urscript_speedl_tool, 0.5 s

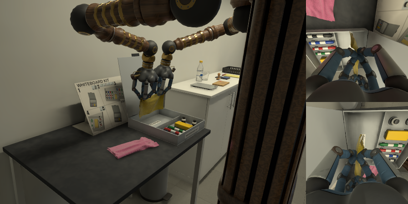R 56 365 1366, -14 99 5, 12 7 -99, 6, tips 0 -13 174, 9 4 172, -1 13 174, -12 -3 173. L -36 365 1249, -9 99 12, -99 -7 -12, 6, tips 0 14 175, 5 -5 171, -6 -12 175, -7 2 171. Base. Camera 560, 2 30 95, 100 -6 0

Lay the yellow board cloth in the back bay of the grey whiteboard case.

speedl(in_tool([0.013, -0.099, 0.134, 0.14, -0.14, -0.01]), a=5) # right
rq_move(255) # right
set_thumb([0.000, 0.000, 0.000]) # right
set_index([0.000, 0.000, 0.000]) # right
set_middle([0.000, 0.000, 0.000]) # right
set_ring([0.000, 0.000, 0.000]) # right
speedl(in_tool([-0.090, -0.007, 0.141, -0.15, -0.14, 0.01]), a=5) # left
rq_move(255) # left
set_thumb([0.000, 0.000, 0.000]) # left
set_index([0.000, 0.000, 0.000]) # left
set_middle([0.000, 0.000, 0.000]) # left
set_ring([0.000, 0.000, 0.000]) # left
set_base([0.000, 0.000, 0.000])
